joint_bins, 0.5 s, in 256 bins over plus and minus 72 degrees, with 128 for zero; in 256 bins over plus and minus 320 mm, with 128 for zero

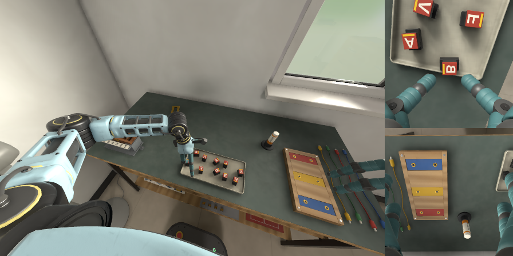R joints 16 109 2 128 116 -93 -54, 334 -337 1094, 0 0 -100, 0 100 0, 112, tips 19 -66 131, 19 66 131, -19 66 131, -19 -66 131. L joints 66 50 -84 114 -106 74 -105, 417 121 862, 4 -20 -98, -98 -20 0, 112, tips 19 92 115, 19 -92 115, -19 -23 131, -19 23 131. Torso joints 704. Base. Head 17 48. Camera 128 23 1402, 64 20 -74, 30 -95 0

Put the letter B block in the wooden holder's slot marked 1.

128 128 128 128 128 128 128 255 128 128 128 128 128 128 128 128 128 128 128 128 122 126 125 122 122 120 127 255 128 128 128 128 128 128 128 128 128 128 128 128 128 128 128 128 128 128
